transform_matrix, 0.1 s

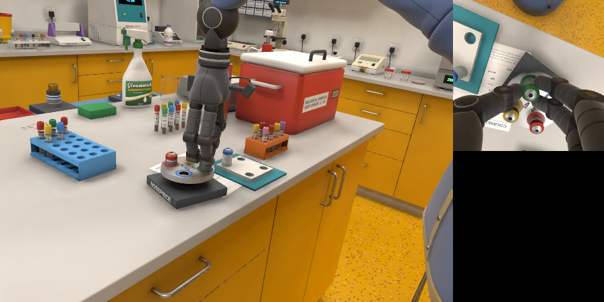R 604 -4 92, -1 0 -100, -8 100 0, 12, tips 0 -18 176, 15 17 178, -15 15 178. Base. Camera 298 658 380, 34 -87 -36, -91 -40 10
matrix: -0.997 -0.076 -0.005 0.604 -0.076 0.997 -0.002 -0.004 0.005 -0.001 -1.000 0.092; gripper: 0.012; thumb: 0.000 -0.018 0.176; index: 0.015 0.017 0.178; middle: -0.015 0.015 0.178
base: 0.000 0.000 0.000

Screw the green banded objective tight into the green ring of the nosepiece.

matrix: -0.942 0.336 -0.007 0.601 0.336 0.942 0.002 -0.003 0.007 -0.001 -1.000 0.093; gripper: 0.000; thumb: 0.000 -0.004 0.170; index: 0.015 0.007 0.173; middle: -0.015 0.006 0.174
